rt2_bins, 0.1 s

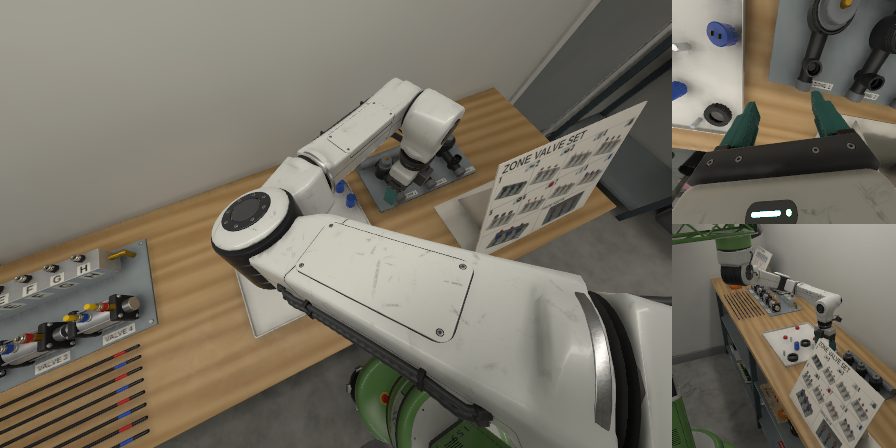R 685 -122 118, 0 -1 -100, 33 -94 1, 73. Base. Head -28 68. Camera 492 168 630, 33 -18 -93, -47 -88 0

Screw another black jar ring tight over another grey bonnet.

0 116 144 128 128 128 142 57 128 128 128 128 128
